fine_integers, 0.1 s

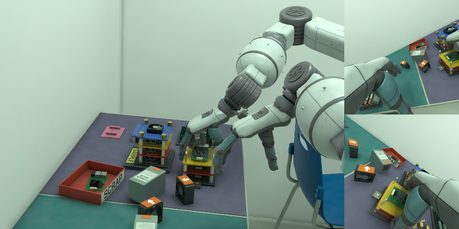R 692 -329 64, -3 -2 -100, 96 -27 -2, 62, tips 22 3 154, 22 115 155, 9 56 78. L 641 -50 179, 0 0 -100, -100 0 0, 119, tips 22 14 152, 30 -130 154, 6 -130 154. Camera 1000 915 695, -15 -92 -36, -99 15 5
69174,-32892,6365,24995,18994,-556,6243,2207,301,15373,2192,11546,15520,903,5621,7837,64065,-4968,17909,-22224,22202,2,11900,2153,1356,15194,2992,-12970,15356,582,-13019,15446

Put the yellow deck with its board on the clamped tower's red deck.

69182,-32891,6414,25005,18998,-572,6274,2208,342,15399,2188,11532,15547,906,5623,7827,64061,-4958,17919,-22222,22199,-1,11900,2153,1356,15194,2992,-12970,15356,582,-13019,15446
